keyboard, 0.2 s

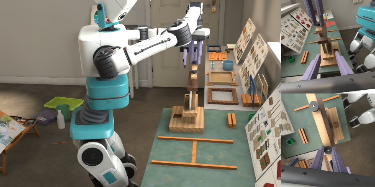R 250 495 1573, 0 100 0, -82 1 58, 26. L 249 559 1718, -14 50 -85, -99 0 17, 50. Base. Camera 796, -2 38 92, 100 4 0

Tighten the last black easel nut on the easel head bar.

R> x25
